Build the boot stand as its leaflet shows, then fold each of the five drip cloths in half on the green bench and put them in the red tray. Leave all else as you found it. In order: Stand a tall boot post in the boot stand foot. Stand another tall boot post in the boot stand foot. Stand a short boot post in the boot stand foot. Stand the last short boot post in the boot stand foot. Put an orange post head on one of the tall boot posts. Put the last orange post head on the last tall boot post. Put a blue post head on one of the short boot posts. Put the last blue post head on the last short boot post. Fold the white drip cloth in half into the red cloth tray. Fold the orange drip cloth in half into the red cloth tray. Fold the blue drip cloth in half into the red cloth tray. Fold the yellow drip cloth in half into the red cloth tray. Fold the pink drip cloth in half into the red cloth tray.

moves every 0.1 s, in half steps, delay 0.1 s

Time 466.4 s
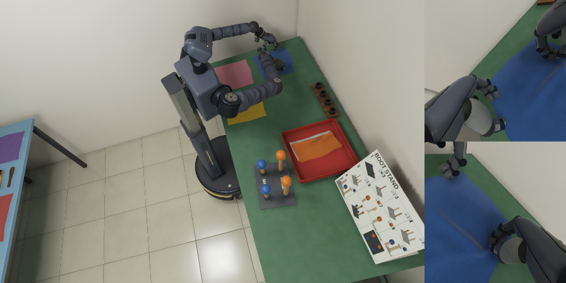C557 R541867596499600500593501536000t520552620i524561624m509556625r490541557l478541552e526804508 L533858641498600500400498505041t515481624i524425625m506425625r490460566l478460559e431801634

R498482499500500500500r499501499
R501476498501500498500t499518490m496485492
R501476498r499501499
R501480498
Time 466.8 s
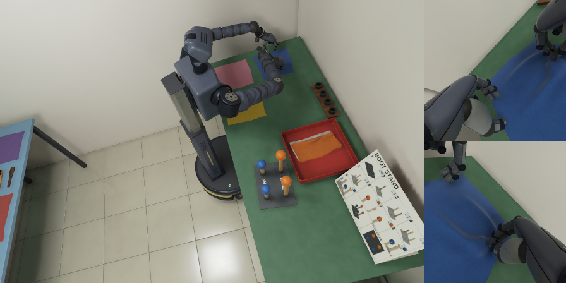C557 R540864596499600500593501536000t519553621i524561624m507554625r490542556l478542551e527803507 L533858642498600500400498504041t515481624i524425625m506425625r490460566l478460559e431801634

R500484500i498489496m501497499r500501500
R500488500t499486507i500499501m502510507r501498510l501497509
R500492500501500498500t499488507i500498501m502508507
Ri500497501m501504506
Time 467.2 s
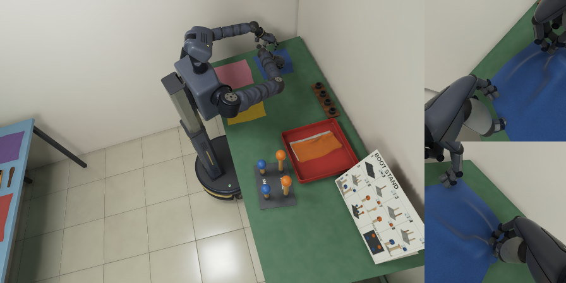C557 R540861596499600500593501536000t516558618i524562624m505542619r490543556l478542551e528801507 L533858642498600500400498504041t515481624i524425625m506425625r490460566l478460559e431801634

Rt497489503i499494500m501506504
Ri499492499
Rt497492501i499492499
Rt497491501m500508502 Lt500502500i500499500m500498500
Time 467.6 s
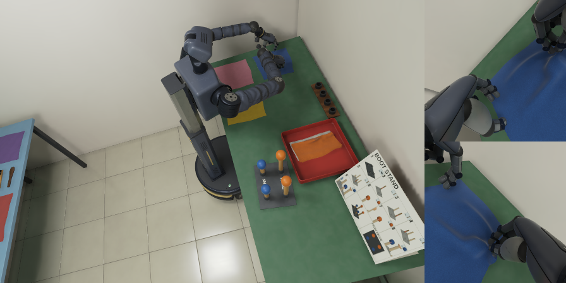C557 R540860596500600500593500536000t518549623i524559626m506546624r490540566l479539560e528801507 L533858642498600500400498504041t515481624i524425625m506425625r490460566l478460559e431801634

R500498500t498486501i500505500m500510501 Lt500508500i500492500m500492500
R500496500t498482501i500512499m501522502
R500492500t499477501i500520500m501531503
R500490500t499474500i500521499m500521500
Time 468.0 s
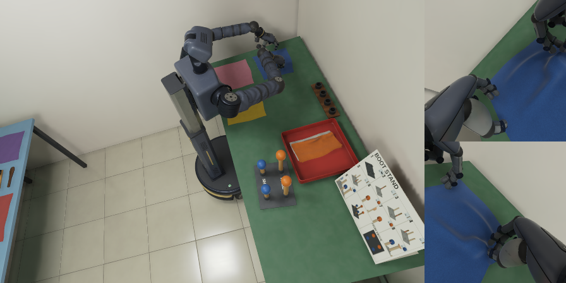C557 R540860596500600500593500536006t516537624i524561626m506556625r490540566l479539560e528801507 L533858642498600500400498505052t515486624i524419625m506419625r490460566l478460559e431801634

R502490501i500515500m500516500
R502492501
Rm500505500
hold
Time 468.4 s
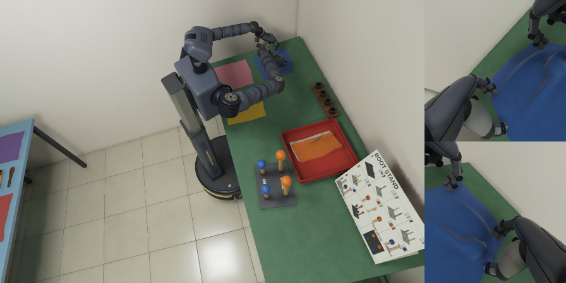C557 R541858596500600500593500536054t515512624i524582626m506581626r490540566l479539560e529800507 L533858642498600500400498505056t515489624i524417625m506417625r490460566l478460559e431801634

hold
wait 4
L499498497
hold
hold
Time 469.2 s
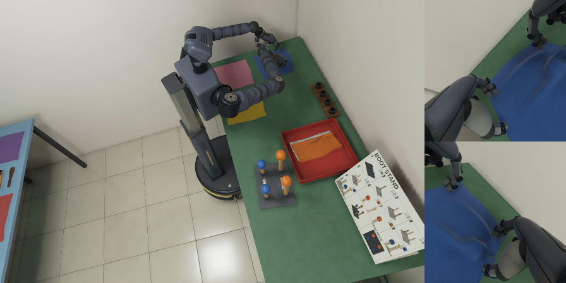C557 R541858596500600500593500536056t515511624i524582626m506583625r490540566l479539560e529800507 L533858641498600500400498505056t515489624i524417625m506417625r490460566l478460559e431801634

R498506499499504502500t500503500i500498500m500498500 L498506499
R496512499499506504500t500512500i500490500m500490500 L497512497501500498500
R496516499t500505500i500498500m500498500 L497518497
R499518497500502500500t501514498i499494499m500494498r500500498l500500498 L496520499
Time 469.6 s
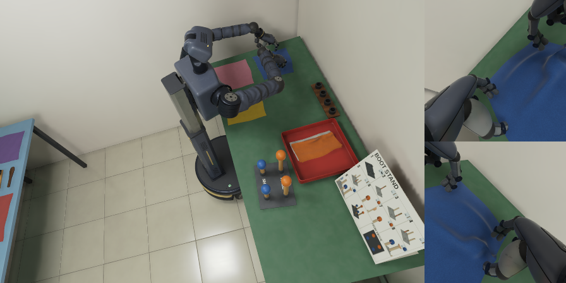C557 R540859596499600500594502534045t515517624i524577626m506577626r490540566l479539560e528801508 L532859641499600500400499504056t515489624i524417625m506417625r490460566l478460559e431802634

R501522498t500503500i500495500m500495500r500500501l500500499 L498520499
R500522500m500495500l501500500 L500520500
R500520500t500499501m500496501l500500501 L503520499
R500520500t500506499i499497499m500498499r499500500 L501520498
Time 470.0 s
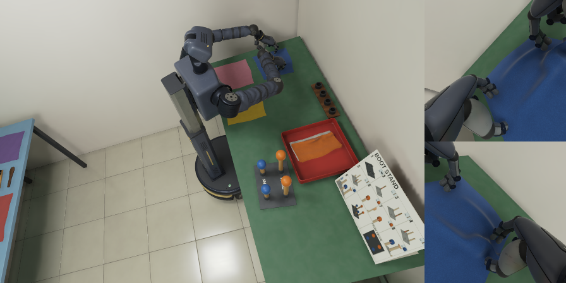C557 R540863596499600500594501533035t515522624i524572626m506573625r490540566l479539559e527803508 L532863641499600500400499504056t515489624i524417625m506417625r490460566l478460559e431804634

R500518500t501517497i499492498m500493498r500500497l500500498 L501518498
R500514500t500500501i500500499m500499500r500500499l501500500 L500516500
R500512500t500495501i500502501m500501501 L500512500
R500510500r500500502l500500501 L498510499
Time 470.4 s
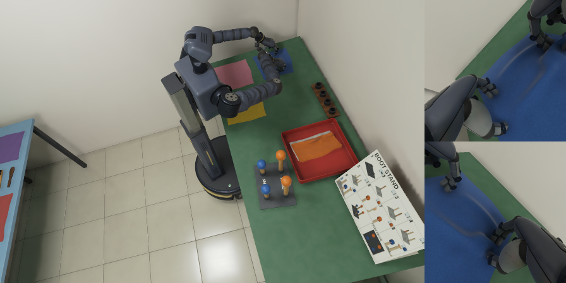C557 R540867596499600500594501533023t515530624i523567624m506568624r490540565l479539559e526805508 L532867641499600500400499505056t515489624i524417625m506418625r490460566l478460559e431805633

Rt500493501i500503501r500500501
Rt500494501i501503501m500502501
Ri501504501m500502501 Li500501501
Rt500495501m500503501 Lm501500501
Rt500502501i501498501m500497501 Lt501494500i500505500m501504500
Rt500504500i500496500m500496500 Lm500505500
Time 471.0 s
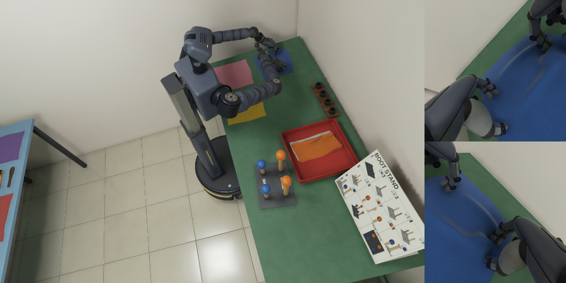C557 R540867596499600500594501533029t515525624i523568625m506570625r490540566l479539559e525805508 L532867641500600500400500504056t515489624i523418626m506418625r490460566l478460559e431806633

Rt500505500i500495500m500495500 Lt500495500
Rt500507500i500493500m500494500 Lt500495500i500505500m500505500
Rt500502500m500495500 L499510502i500505500
Rt500502499i500498499m500495500 Li500505500m500505500
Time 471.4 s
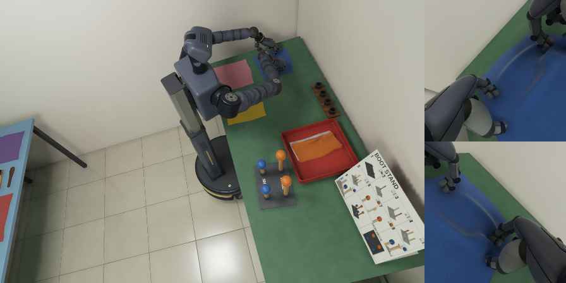C557 R540867596499600500594500533023t515527625i524566626m506564626r490540566l479539559e525805508 L532867641500600500400500504050t515486624i524421625m506420625r490460566l478460559e431806632

Rm500494500 Lt500495500i500505500m500505500
R496510499497500501500m500495500 Li500505500m500505500
Rm500499500 Li500505500m500505500
Rt500507498i500496499m500496498r500500499 Lt500495500i500505500m500505500
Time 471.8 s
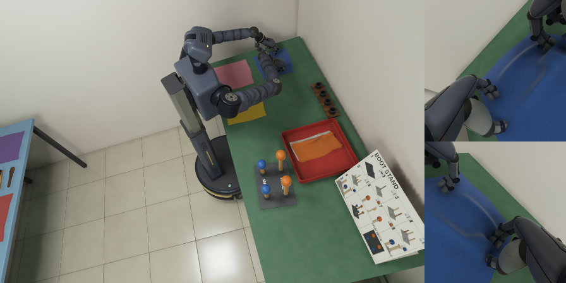C557 R541867596500600500594500533020t515527624i524565625m507561626r490540566l479539559e525805508 L533867641500600500400500504047t515485625i524423626m507423625r490460566l478460559e432806632

Rt501513497i499493499m499493497r500500497l500500498 Lt500494500i500506500m500506500
Rt501517495i499491498m499491496l501500497 Li500506500
Rr500500497 Lt500494500i500507500m500506500
R496510499t500508498i499492498m500496499r500500497l501501497 Lt500494499i500507499m500506499
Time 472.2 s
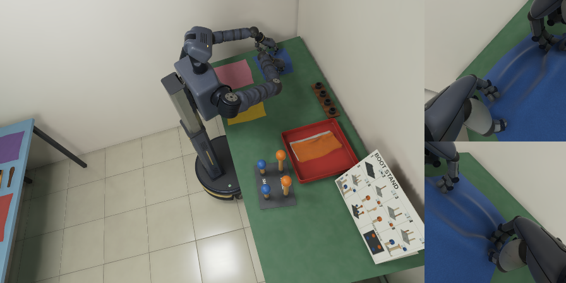C557 R540867596500600500594500533002t516541621i523561625m506554623r490540563l479539557e525805508 L533867641500600500400500504041t515483625i524426626m507427626r490460566l478460559e432806632

Lt500493499i500503499m499506499
Rm500496499r500500497l500500498 Lm499506499
Rt500506498i499492498m500495499r500500497l500500498 Lt500496500m500505500
Rt500507498l500500498 Lt500496500i499501500m500504500
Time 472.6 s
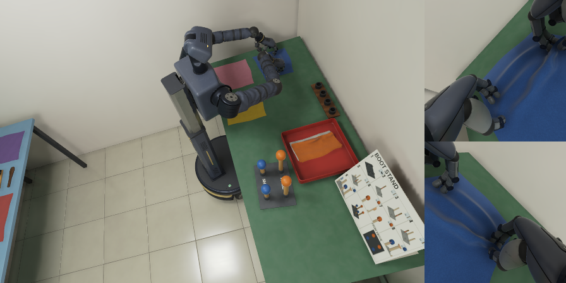C557 R541867596500600500594500533000t516542621i523560625m506554623r491540561l479540555e525805508 L533867641500600500400500504033t515477624i524426626m506433625r490460566l478460559e432806632

Rm500494498r500501497l500501498 Lm500504500
Rt500508498i499492498l500501498 Lt500495500m500505500
Rt500508497 Lt501495500i500501500m500505500
Rt500509497m499493498r499501499l500501499 Lt501495500m500505500
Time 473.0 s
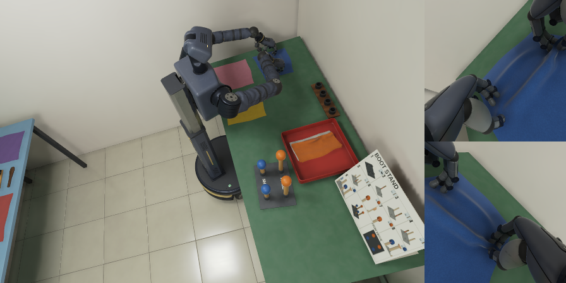C557 R541867596500600500594500533000t516542622i524558625m506554624r491541557l479541552e525805508 L533867641500600500400500505028t514475625i524425626m506438625r490460566l478460559e431806632

Ri498492497 L497512501t501494500m500505500
Rr499501499 L497512501t501493500m500505500
Rm500492497r500501499 Lt500498500m500505500
L499510502m500505500
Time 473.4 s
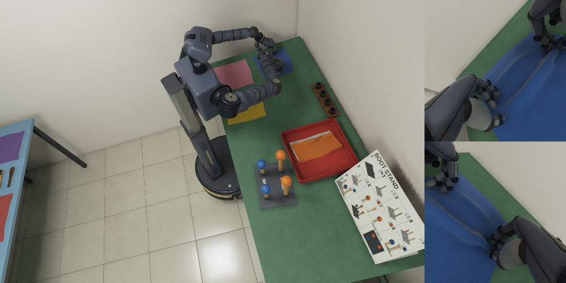C557 R540867596500600500594500533000t516541622i523556625m506554625r490542556l478541551e525805508 L532867641500600500400500504023t515473625i524425626m506444625r490460566l478460559e431806632

R497510501t501510496r500501499 Lm500505500
Ri499493498 Lm500506500
L497510501m500506500
Lt501490498i500504499m500504498r500500499
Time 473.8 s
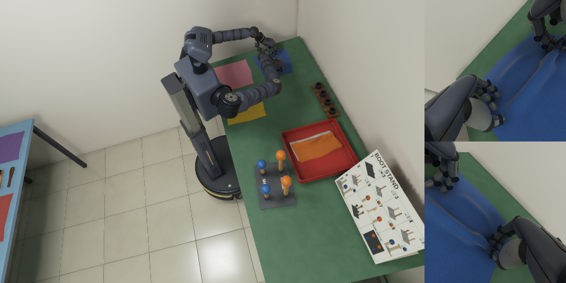C557 R540867596500600500594500533000t516541622i523556624m507553625r490543556l478541551e525805508 L533867641500600500400500505022t515474625i524426626m506447626r490460566l478460559e432806632

Rt500511496 Lt501483496i499508499m499506496r500500497l501500498
R496508500 L496512500t502478493i499510498m499508494
Lm499506496r500500497l501500497
Rm499492497 Lm499506497r500500497
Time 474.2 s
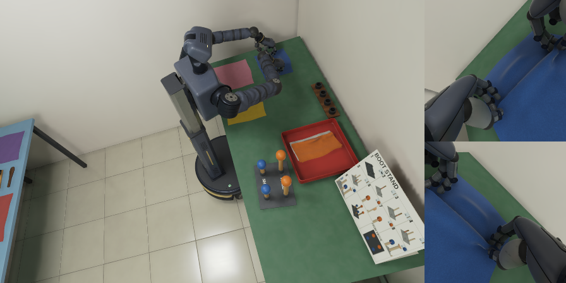C557 R540867596500600499594500533000t516541622i523555625m507553625r490543556l478541551e525805508 L533867641500600500400500505006t517462623i523432625m506451624r490460564l479460558e432806632

Lt500489496r500500497l501500498
Lr500500497l500500498
Rt500512496i499493498 Lr500500497l500500498
L497508501i500503499l500500498
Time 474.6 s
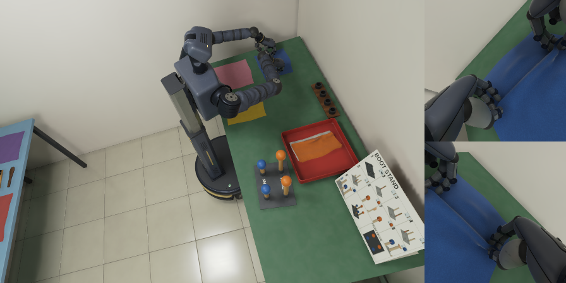C557 R540867596500600500594500533000t516540623i523555625m507553625r490543556l478541551e525805508 L533867641500600500400500505002t517460622i523435624m505452624r490460560l479460555e432806632

Lm500507497r500499497l500499498
Ri498492497m499492496 Ll500499498
Rt500513495 Li500501500l500499498
Rm499491496 L497506501r499499499
R496504499 L497502501t499490496l500499499
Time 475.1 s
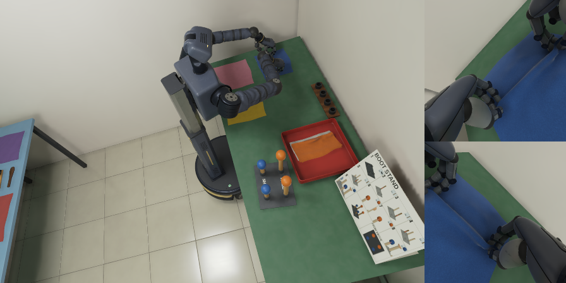C557 R540867596500600500594500533000t516541623i523555625m506553625r490543556l478541551e525805509 L532867641500600500400500505000t518460622i523438623m505452624r491459557l479459552e431806632

R496500499 L499498502i500501500r499498499l500499499
R497496501 L499494502
R498490499500498500500 L499488502t499490497
R498484499 L499484502
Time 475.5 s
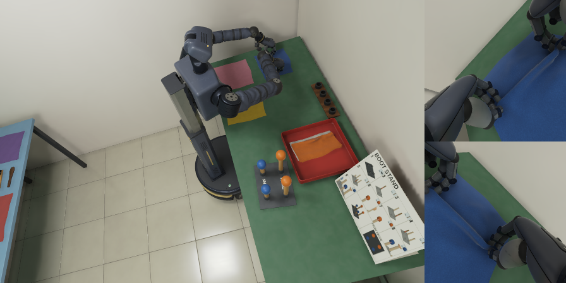C557 R540866596499600499594501533000t516540623i523554625m506552625r490543556l478541551e525805508 L532867641499600500400499505000t518459622i523438623m505452624r490458556l478458551e431805633

R501482498500498500500 L500480500m500508496
R500482500 L500480500501498498500t499490496i500502500
R500482500 L500482500m500509496
R500484500500498500500 L500484500
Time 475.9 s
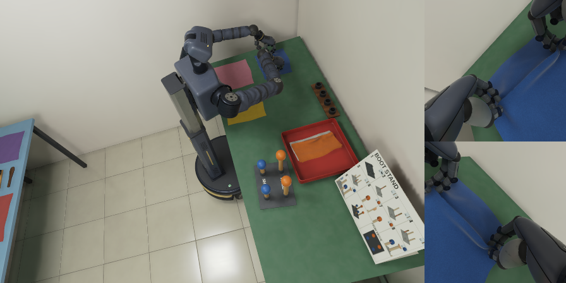C557 R540863596499600499594501535000t516541623i523554625m506552625r490543556l478541551e527804508 L532863641500600500400500504000t518458622i523438624m506451625r490458556l478458551e430804633

R500486500 L500486500t498489496
R500488500 L500488500i499502499m498510495
R500490500 L500490500
R501494498 L500492500t498488496i499503500
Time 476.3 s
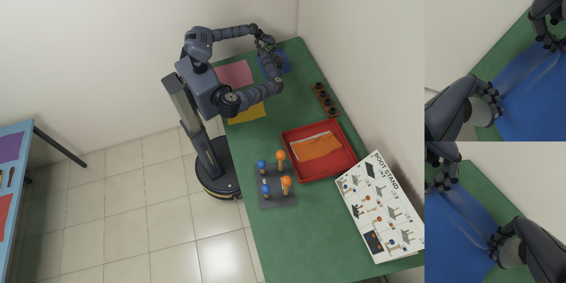C557 R540860596499600499593501536000t516541623i523554625m506552625r490543556l478541551e527802508 L532860641500600500400500504000t519459623i523439624m508452626r490458556l478458551e430803634

hold
R500498500
hold
R498500499 Lt497487495i500504499
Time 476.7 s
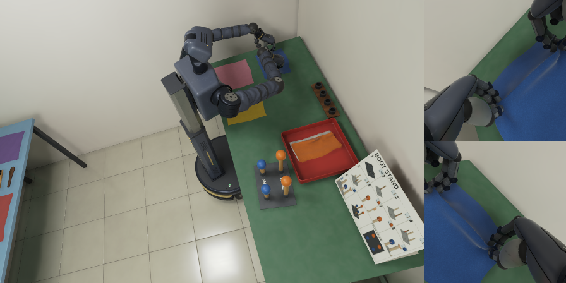C557 R540859596499600499593501536000t516541623i523554625m506552625r490543556l478541551e528802507 L532859641500600500400500504000t520458623i523439624m508452626r490458556l478458551e430803634

hold
hold
hold
R500492500501498498500 L500492500
R502484501 L500484500501500498500
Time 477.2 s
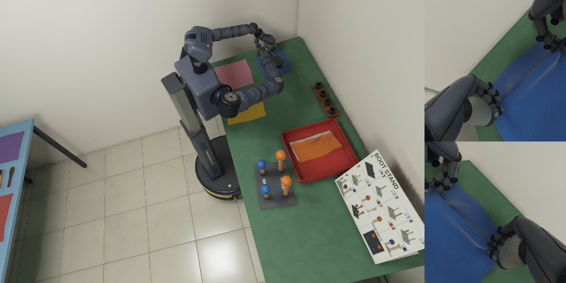C557 R540859596499600499593501536000t516541623i523554625m506552625r490543556l478541551e528802507 L532859641500600500400500504000t520458623i524439624m508452626r490458556l478458551e430803634

R503476499501500498500 L502474501
R503468499501500496500 L502470501500500496500
R506460500500498496500 L506460500500502496500
R510454502500498494500e513468500 L508454501500502496500
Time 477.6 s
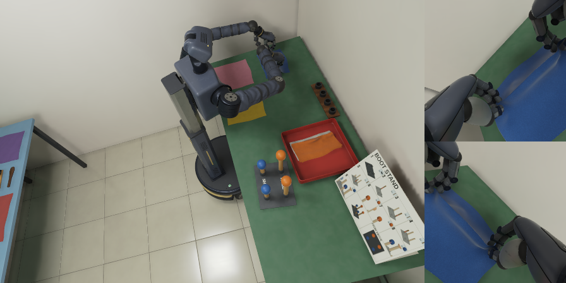C557 R540854596501600500593499536000t516541623i523554625m506552625r490543556l478541551e529800507 L533854641502600500400502504000t520458623i524439624m508452626r490458556l478458551e429801635

R516454502500498494500e512468502 L516452502502500494500
R525458503500498494500 L524458505502500494500
R532462506500498494500 L532464506500502494500
R538468506501498492500 L537468505501500492500
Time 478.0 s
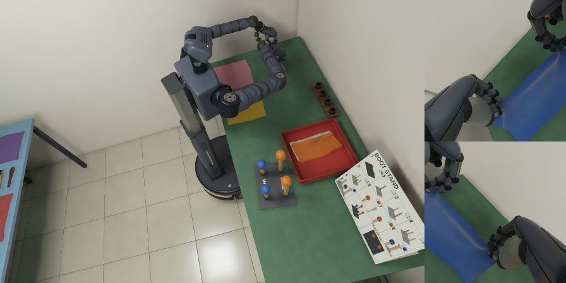C557 R544845597506600500592494538000t516541623i523554625m506552625r490543556l478541551e531794507 L536845642506600501400505504000t520458623i524439624m508452626r490458556l478458551e431799636

R540472507503498493500 L538472506501500492500
R542474507503498493500 L542474507503500493500
R543478505500498494500 L542476507503500493500
R542480507500498494500 L542480507503500493500
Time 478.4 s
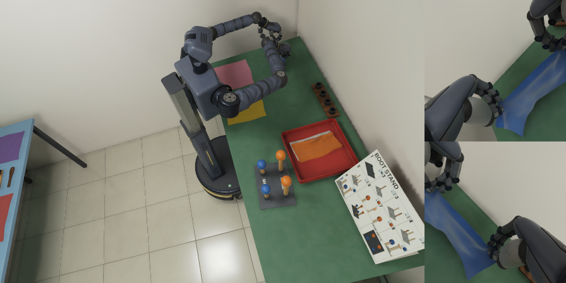C557 R554838599512599501591489539000t516541623i523554625m506552625r490543556l478541551e532791507 L546838643512599502401511505000t520458623i524439624m508452626r490458556l478458551e437797634

R538480508502500494500 L536482507500500494500
R530484505502500494500 L530484505500500494500
R523488502 L522486504
R516492502501500496500 L516490502501498496500
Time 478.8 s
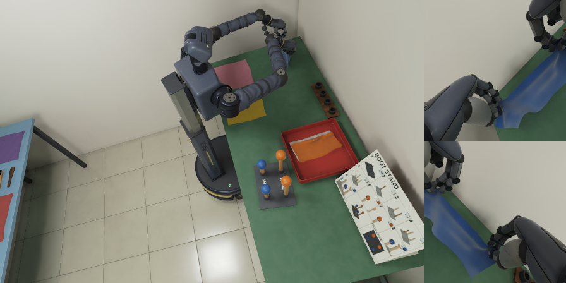C557 R561835600515599502591485539000t516541623i523554625m506552625r490543556l478541551e532788508 L553835645516599502401515505000t520458623i524439624m508452626r490458556l478458551e444797632

R508494501 L508496501
hold
hold
hold
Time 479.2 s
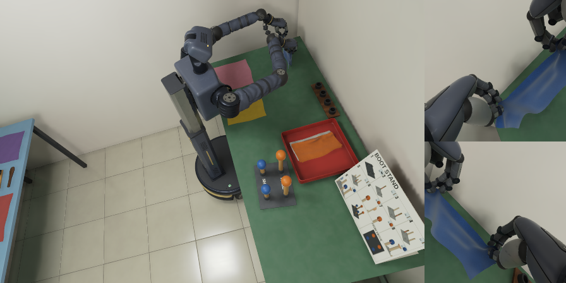C557 R563833601517599503590484539000t516541623i523554625m506552625r490543556l478541551e532788508 L555834645517598503402517504000t520458623i524439624m508452626r490458556l478458551e446796631

hold
hold
hold
hold
